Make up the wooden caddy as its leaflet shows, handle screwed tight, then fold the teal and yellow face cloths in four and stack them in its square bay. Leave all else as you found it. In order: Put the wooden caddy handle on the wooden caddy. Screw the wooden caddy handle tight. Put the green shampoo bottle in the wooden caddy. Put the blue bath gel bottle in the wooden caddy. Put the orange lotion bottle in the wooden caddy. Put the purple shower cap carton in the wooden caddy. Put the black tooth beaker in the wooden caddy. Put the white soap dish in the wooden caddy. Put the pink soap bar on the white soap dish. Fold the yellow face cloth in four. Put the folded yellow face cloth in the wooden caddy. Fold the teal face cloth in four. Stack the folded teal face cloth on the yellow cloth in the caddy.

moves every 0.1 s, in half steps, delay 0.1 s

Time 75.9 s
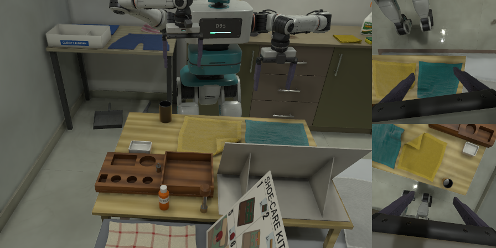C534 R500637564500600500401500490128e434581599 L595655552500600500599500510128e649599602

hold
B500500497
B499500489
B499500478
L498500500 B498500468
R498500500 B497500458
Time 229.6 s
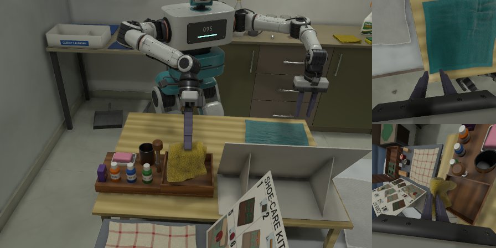C534 R506656444498578438498562578009e455597540 L631683544500600500400500508036e635611619

R500532470504512496500
R502536500510506496500
R502538524516502498500
R500538534516500498500
R502540536514500498500
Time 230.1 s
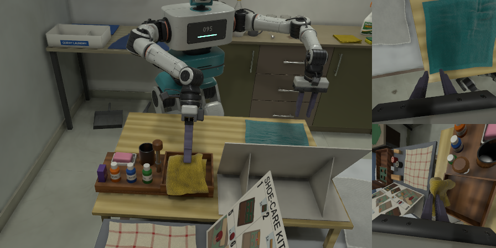C534 R506666445497584446504554584009e460602539 L631683544500600500400500508036e635611619

R502538536512500500500
R504534538510500500500
R502534538508502500500e486496504
R500532538508502500500
R502530538508500498500
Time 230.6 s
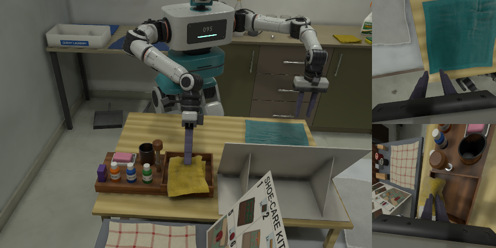C534 R506676455497588453504547588009e456603539 L631683544500600500400500508036e635611619

R502532538508500498500
R500534540510500500500
R502532540512500500500
R502528536512500500500
R502524532508500500517
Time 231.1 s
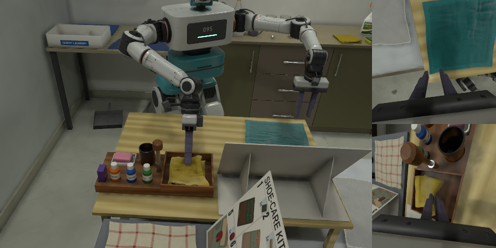C534 R507685466498592460504540592009e452604539 L631683544500600500400500508036e635611619

R502514518
R500504506502500500500
hold
hold
hold
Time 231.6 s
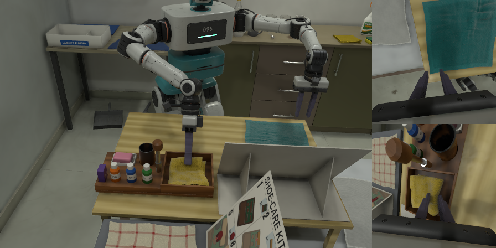C534 R507686468498592462504538592026e451605539 L631683544500600500400500508036e635611619

hold
hold
R500478500 L500510500
R502452502500498500510 L500520498500502500500
R514436514502492500500 L502522498
R526436528504484502500 L502518498
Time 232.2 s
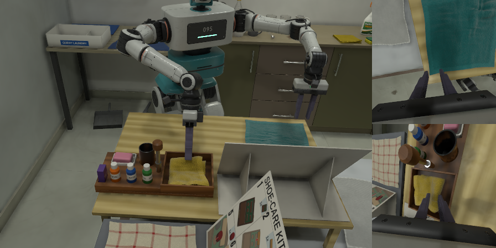C534 R508678470499593462501538593026e450601540 L631687544500600500400500509036e635613619

R540464546506476506500 L500510498
R554498560508468506500
R560514564508464508500e518492500
R560514566508464508500e526492498
R558512566508464506500e522496498
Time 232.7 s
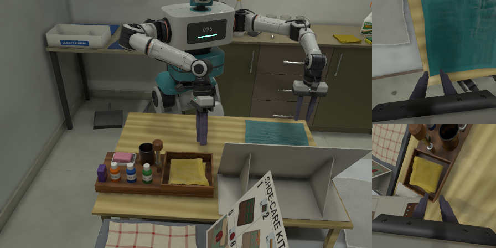C534 R522675486503595469471531591036e454597541 L631688544500600500400500509036e635613618

R558514566510464506500
R558516566510464506500
R558514566508464506500
R558514566508466506500
R558514566508466506500
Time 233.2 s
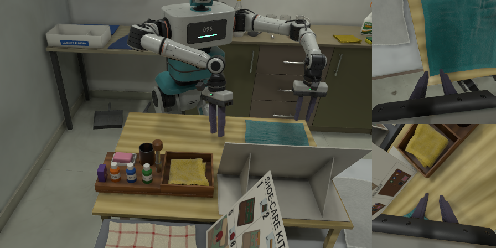C534 R538679504506597478440521577036e463598540 L631688544500600500400500509036e635613618

R558512566508464506500
R556512566510464506500
R556514564510464506500
R558514564508464506500
R558512566508466506500e556504510
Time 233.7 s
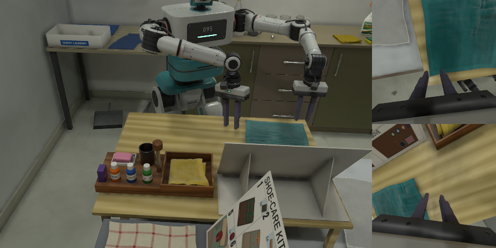C534 R554682523506599488416511553036e477601540 L631688544500600500400500509036e635613618

R556512566508466506500
R556512564508464506500
R556514566508464504500
R554514564508466504500
R550512558506468506500
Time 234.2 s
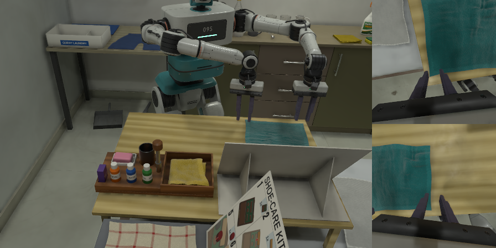C534 R570686541503600497403503522036e494605545 L631688544500600500400500509036e635613618

R538508546504476504500
R526504530504484502500
R512502514
R502502504500498500500 L500502500
hold
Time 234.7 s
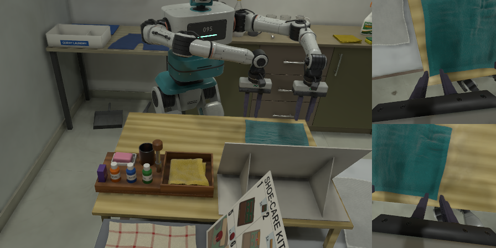C534 R576687549500600500400500509036e502607548 L631688544500600500400500509036e635613618

R500500498
R500502500
R502512504 L502510504
R504522506 L504522508
R504530506 L506530508498502500500
R504532506500502500500 L504530504
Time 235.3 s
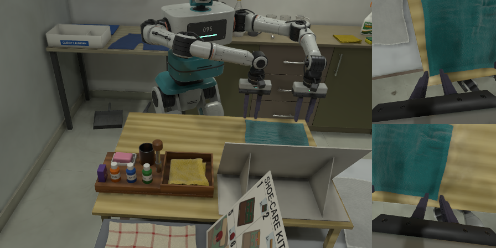C534 R576691550500600500400500509036e503609549 L632691545500600500400500509036e636615620

R502530504 L502526502
R500524500 L500522502
R500518500 L500516500
R502512500500500500491 L500512500500500500491
R504508500 L498508500
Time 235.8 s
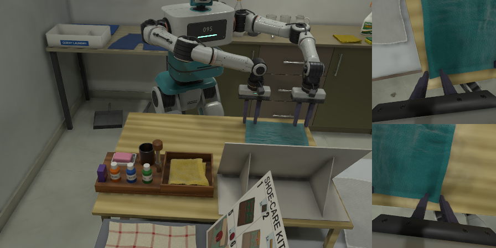C534 R577697550500600500400500510036e504612549 L632697545500600499400500510036e636618620

R506508500500500500490 L494506500500500500490
R508506500 L492506500
R506506500500500502490 L492504502
R508506500500500500490 L494506502502500500490
R506506500500500500492 L494506502502500500490
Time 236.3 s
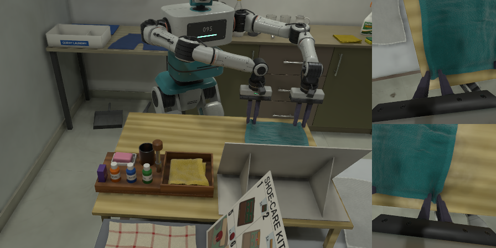C534 R578697550500600500400500510016e505613550 L630697545500600499400500510017e636618620

R506508500502498500492 L494506502500500500492
R506506500 L494506502500500500492
R504506500500500502500 L498506500500500500495
L498506500
R502506500500500500500
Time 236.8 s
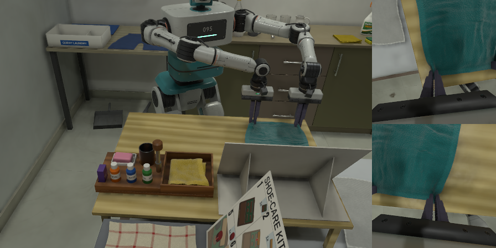C534 R580697550500600500400500509007e507613551 L629697545500600499400500510004e636618620

hold
R500504500500500500497 L498502502
R494484502 L494484504
R488460504 L488460506e502472502
R482434508 L480432506
R474420510 L474418510
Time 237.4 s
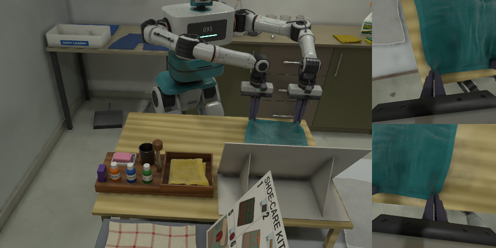C534 R578689551500600500400500510004e503608549 L626689546500600499400500510004e637612621

R464418514 L466418514
R454420516e454444490 L456420518502498500500
R444424520502498502500e446446490 L444424522
R436430524e440454490 L436430526
R428436526 L430436528
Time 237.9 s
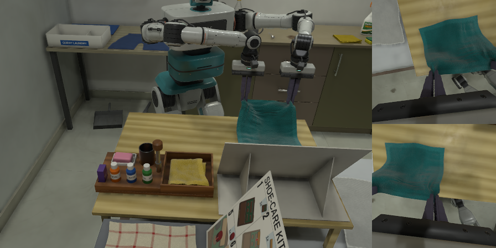C534 R564667556500600500400500509004e489593546 L613667552500600499400501509004e637602624

R426438526 L426438530502498502500
R424438526502498502500 L424438530
R424438528 L424438530
R424438528500498502500 L424438530500498500500
R424438526500498502500 L426438530
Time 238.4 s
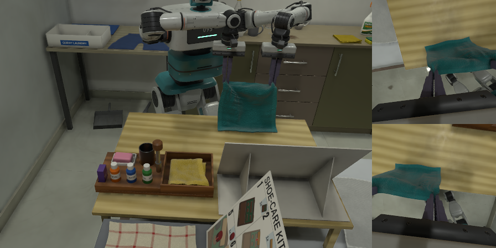C534 R543649563501600499400501507004e469584545 L592649560500600499400500507004e633593622

R424438526e430472514 L426440530e474456490
R426444522502498502500e432476514 L426446524
R434472496e438496508 L434470498502498502500
R448504466 L448502468
R470532446 L470532444
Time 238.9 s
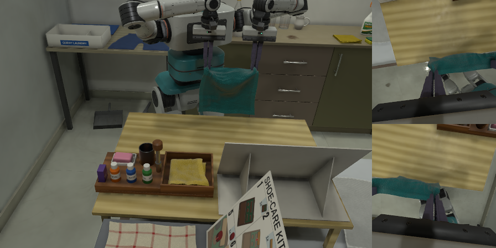C534 R524639563500600500400500506004e451581547 L573639561500600500400500506004e624585616

R488550436 L488550434
R496556432 L496558432498500500500
R498556432 L498556432
R496552432 L496552432
R496548434 L496550432
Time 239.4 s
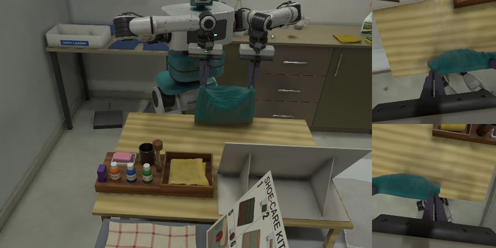C534 R522654545500600501400500506004e447592543 L571654543499600501400499506004e614593604

R496546434e494522494 L498546432
R496544434 L498542434
R496538434 L496538434496500500500
R496532434 L496532434492500500500
R496526436 L496526434484500500500
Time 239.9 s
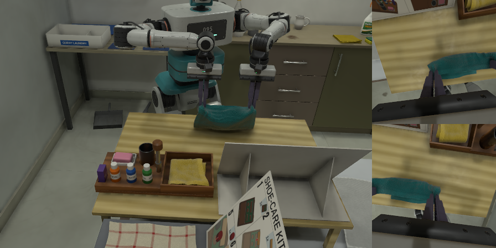C534 R521665528500600501400500506004e447597542 L570664526499600499400499506004e603600596

R496520438 L496522436478500500500
R498514444 L498514444478498500500
R498512456 L500510456482498500500
R498506476 L498506476490500500500
L498500492
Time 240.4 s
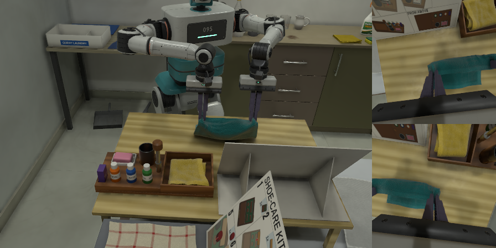C534 R520670513500600500400500506004e450602540 L570669511499599483400500506004e598604593

L500498498498500500500
hold
hold
hold
R504506518 L502506518504500500500
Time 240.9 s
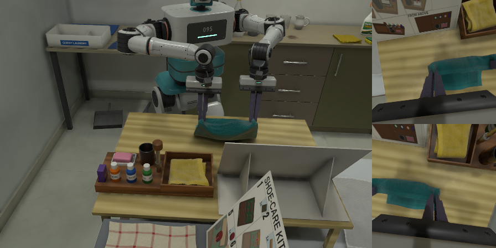C534 R520670513500600500400500506004e450602540 L570669511499598482400500506004e599604593

R506514536 L506514534506502498500
R508522546 L508522544508502498500
R508528550500502500500e496502500 L508526548508502500500
R508532550e496502500 L508532546510500500500
R508532546502502498500 L508534544510500500500
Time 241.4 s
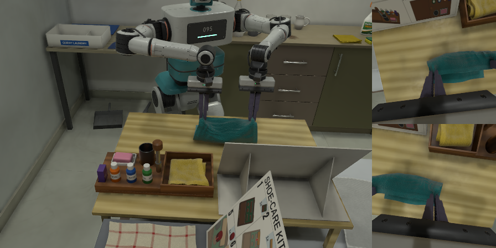C534 R522676526500600499400500507004e449603540 L572675522500599489400501507004e607605596

R504536540 L506536540508502500500
R504536536 L504538534508502500500
R504538534 L504538530508500500500
R504540528 L504540528506500498500
R504540524 L502542524506500498500
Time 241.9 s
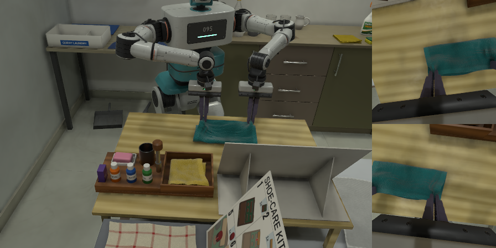C534 R523686535501600500400500508004e449607539 L573686532500600496400500508004e612609598

R502540522 L502540520506500500500
R500538518 L502536518506500500500
R500530514500500500524 L502530514504500500524
R502516508 L500518508
hold
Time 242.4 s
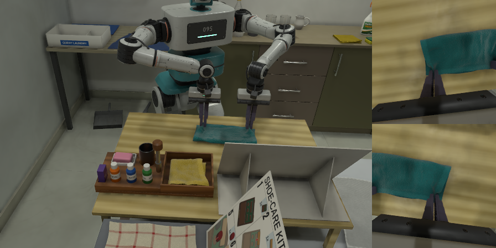C534 R524695540500600500400500508004e450611539 L573695536500600500400500508015e613614598

hold
hold
hold
R500496498500500500536 L500496500
R504480496 L504480498
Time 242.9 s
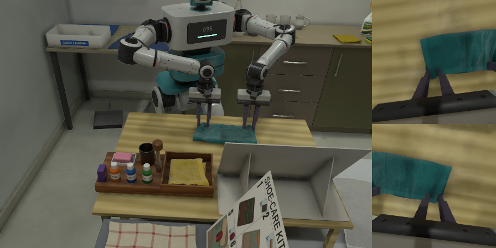C534 R524695540500600500400500508049e450611539 L573695536500600500400500508028e613613598

R516464490 L512462498500500500540
R544468474e544480496 L538454498500500500540
R572482456 L566454496500500500540
R584494448500498500500 L582456494502500500540
R580498450 L586458494502500500527
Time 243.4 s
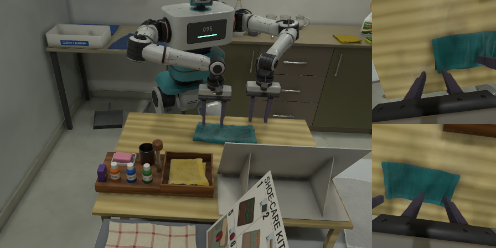C534 R536689532500600501400500508064e459608538 L584684535500600500400500508064e617609601

R564498460 L584462496500500500500
R544500472 L580466496
R520500486 L560474496
R506500494 L538482498
L520490498
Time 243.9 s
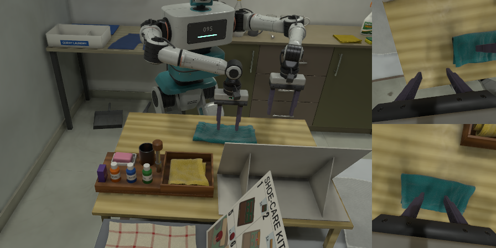C534 R548688525500600501400500507064e475610539 L604675534500600500400500508080e623606607

hold
hold
hold
hold
R498510504498502502500
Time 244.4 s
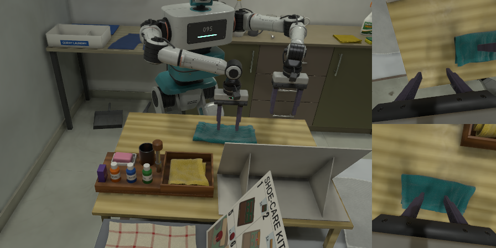C534 R548688525501600500400501507064e475610539 L605674534500600500400500508080e624605607

R496520508498506502500
R496526508500506500500
R496528504500504500500
R498524502
R500518500
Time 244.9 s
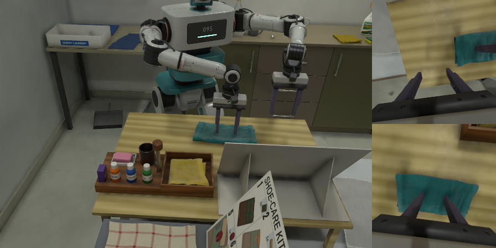C534 R547694526500600499401500511064e475612538 L605674534500600500400500508080e624605607

R500514500
R500510500
R500508500
R500508500500500500490 L500502500
R500508500500500500490
R500508500502500500490
hold
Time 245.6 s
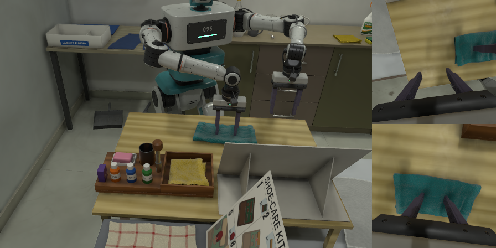C534 R547696526500600499401500511064e475613538 L605674534500600500400500508080e624605607

R498508500500500500497
hold
hold
R498508500500500500497
hold
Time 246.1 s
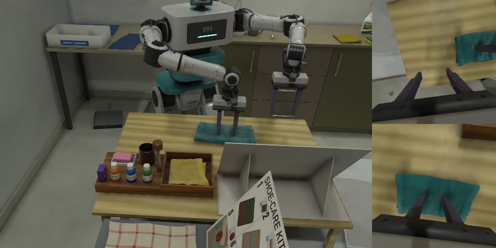C534 R547696526500600499401500511049e475613538 L605674534500600500400500508080e624605607

hold
R498508500502500502490
R498506500
R500506502500500500497
hold
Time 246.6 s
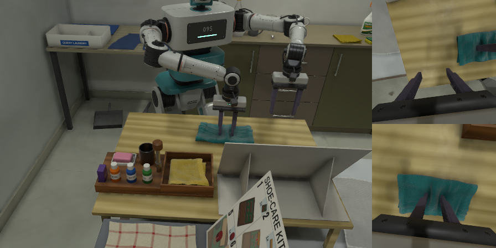C534 R547696526500600500401500511037e475613538 L605674534500600500400500508080e624605607

hold
hold
R498506502502500500490
R498508502
R498508500500500502497
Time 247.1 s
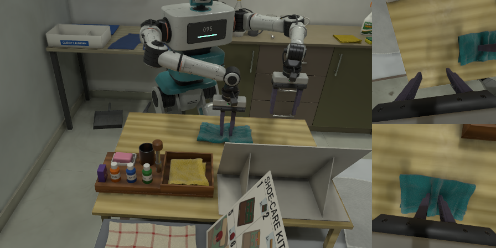C534 R547696526500600499401500511027e475613538 L605674534500600500400500508080e624605607

hold
R498508500500500500490
R498506502502500500490
R498506502502500500496
hold
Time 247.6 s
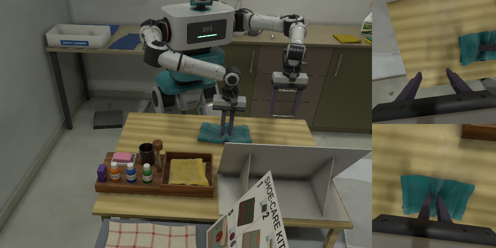C534 R547696526500600499401500511017e475613538 L605674534500600500400500508080e624605607

hold
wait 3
R500506502500500502492
R500508502500500502492
R498508502502500500494
R498508502502500500494
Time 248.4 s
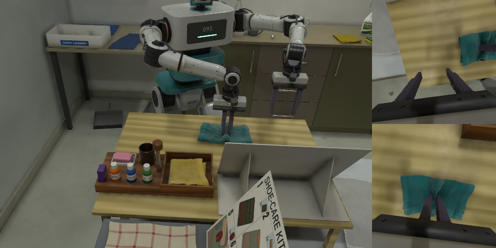C534 R547696526500600499401500511013e475613538 L605674534500600500400500508080e624605607

R498508502500500500494
hold
hold
R500508502502500502495
R500508502502500502495
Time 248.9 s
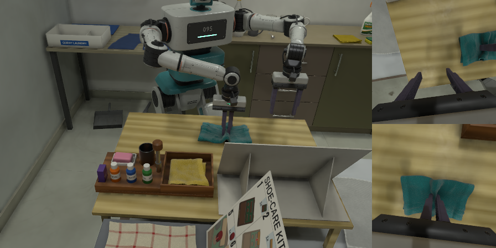C534 R547696526500600499401500512010e475613538 L605674534500600500400500508080e624605607

R498508502500498500495
R498508502
R498508502502500500500
hold
hold
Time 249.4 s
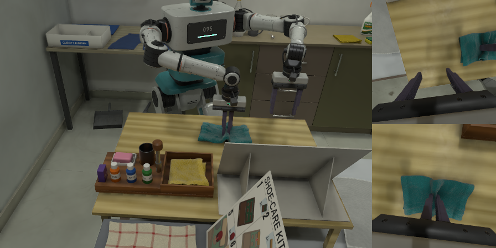C534 R547696526500600499401500511009e475613538 L605674534500600500400500508080e624605607

R498486502
R498462502
R498442500500502500500
R496428496498506500500
R490420488496512498500
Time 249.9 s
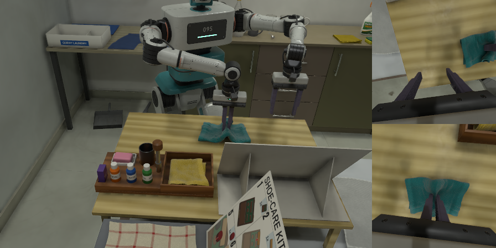C534 R547687526500600499401500513009e473608539 L605674534500600500400500508080e624605607

R482416480494520494500e466450506
R474424476492528492500 Le498492500
R472434472490532492500
R468440468490534492500
R464446462490534492500
